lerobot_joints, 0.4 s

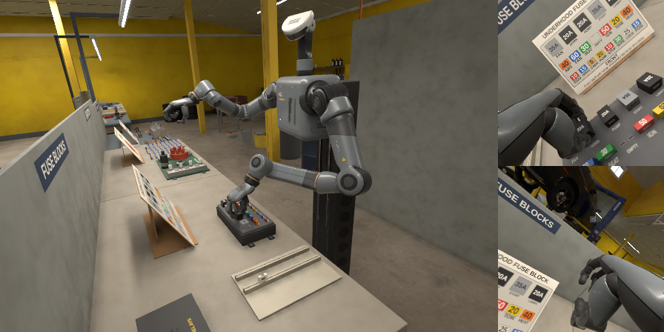R joints 23 61 -17 129 28 -72 52, 602 -246 433, 40 1 -92, 92 0 40, 13, tips 17 26 108, 26 67 109, 6 44 75, -13 41 67. L joints -4 36 -53 123 -17 -77 71, 403 114 95, 0 0 -100, -99 -15 0, 21, tips 17 -27 123, 25 -65 124, 6 -64 124, -13 -42 56. Torso joints 804. Base. Camera 587 1027 626, -24 -91 -33, -96 28 -6
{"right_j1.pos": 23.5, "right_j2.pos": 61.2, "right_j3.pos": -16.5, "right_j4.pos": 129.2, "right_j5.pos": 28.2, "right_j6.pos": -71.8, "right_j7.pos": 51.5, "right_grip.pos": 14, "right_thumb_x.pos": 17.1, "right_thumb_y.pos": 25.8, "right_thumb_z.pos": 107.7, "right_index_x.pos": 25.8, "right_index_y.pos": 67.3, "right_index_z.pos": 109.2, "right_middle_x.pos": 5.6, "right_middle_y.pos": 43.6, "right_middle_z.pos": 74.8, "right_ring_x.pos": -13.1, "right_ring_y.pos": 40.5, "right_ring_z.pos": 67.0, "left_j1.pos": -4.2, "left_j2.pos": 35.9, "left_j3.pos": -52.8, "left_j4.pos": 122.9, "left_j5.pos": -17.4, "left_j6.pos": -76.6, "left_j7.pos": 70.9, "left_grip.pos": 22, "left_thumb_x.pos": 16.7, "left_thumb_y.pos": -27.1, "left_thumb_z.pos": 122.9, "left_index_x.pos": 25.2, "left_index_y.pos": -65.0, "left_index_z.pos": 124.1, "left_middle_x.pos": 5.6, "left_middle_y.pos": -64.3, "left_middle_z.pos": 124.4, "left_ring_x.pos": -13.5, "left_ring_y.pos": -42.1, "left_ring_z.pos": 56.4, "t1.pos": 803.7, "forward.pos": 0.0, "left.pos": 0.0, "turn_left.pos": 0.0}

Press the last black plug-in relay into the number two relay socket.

{"right_j1.pos": 23.7, "right_j2.pos": 61.2, "right_j3.pos": -16.7, "right_j4.pos": 129.0, "right_j5.pos": 28.2, "right_j6.pos": -71.8, "right_j7.pos": 51.5, "right_grip.pos": 14, "right_thumb_x.pos": 17.0, "right_thumb_y.pos": 25.8, "right_thumb_z.pos": 107.7, "right_index_x.pos": 26.1, "right_index_y.pos": 66.8, "right_index_z.pos": 109.2, "right_middle_x.pos": 5.6, "right_middle_y.pos": 43.6, "right_middle_z.pos": 74.9, "right_ring_x.pos": -13.1, "right_ring_y.pos": 40.5, "right_ring_z.pos": 66.9, "left_j1.pos": -4.3, "left_j2.pos": 35.6, "left_j3.pos": -53.0, "left_j4.pos": 121.1, "left_j5.pos": -17.8, "left_j6.pos": -75.0, "left_j7.pos": 71.5, "left_grip.pos": 6, "left_thumb_x.pos": 23.9, "left_thumb_y.pos": -73.3, "left_thumb_z.pos": 98.2, "left_index_x.pos": 23.2, "left_index_y.pos": -41.0, "left_index_z.pos": 114.1, "left_middle_x.pos": 5.6, "left_middle_y.pos": -39.3, "left_middle_z.pos": 111.8, "left_ring_x.pos": -13.3, "left_ring_y.pos": -41.7, "left_ring_z.pos": 57.0, "t1.pos": 803.6, "forward.pos": 0.0, "left.pos": 0.1, "turn_left.pos": 0.0}
